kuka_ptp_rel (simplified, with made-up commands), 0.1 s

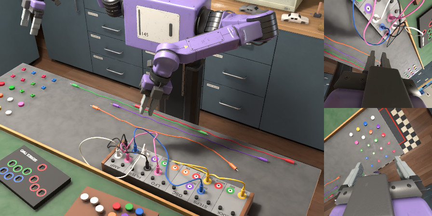R joints 67 117 136 128 65 101 -169, 354 -477 249, 39 -19 -90, -43 -90 0, 94. L joints 129 49 53 106 -46 -70 100, 519 173 164, 22 -26 -94, 53 -77 34, 20. Torso joints 729. Base. Camera 1394 691 972, -70 -37 -62, -46 89 0

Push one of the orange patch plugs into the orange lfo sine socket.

L: PTP_REL {A1 -0.15, A2 -1.44, A3 0.06, A4 0.37, A5 2.15, A6 1.76, A7 3.07}
